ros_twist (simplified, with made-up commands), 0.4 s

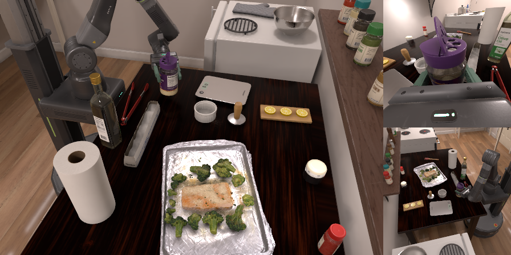R 428 11 121, 46 -85 -26, -88 -48 3, 75. Base. Camera 734 -954 786, -16 71 -68, 98 22 0

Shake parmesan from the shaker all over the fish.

twist: {linear: {x: 0.201, y: -0.079, z: 0.090}, angular: {x: -0.21, y: 0.29, z: 0.22}}
gripper: {position: 0.069}
cmd_vel: {linear: {x: 0.000, y: 0.000}, angular: {z: 0.000}}
